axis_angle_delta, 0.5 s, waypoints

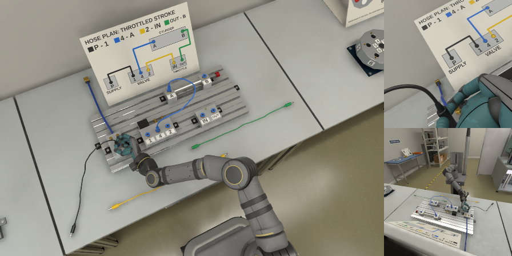R 649 284 924, 57 78 -25, 81 -58 1, 0, tips 17 30 89, 16 48 92, 6 38 53. Camera 191 247 2048, 32 -21 -92, -44 -90 4

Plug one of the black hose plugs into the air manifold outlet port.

position: -0.3 0.1 -0.9; rotation: -0.22 0.63 0.75 0.3; gripper: 0.0; thumb: 0.1 2.0 -1.4; index: 0.5 -2.2 -1.7; middle: 0.0 -0.1 0.0
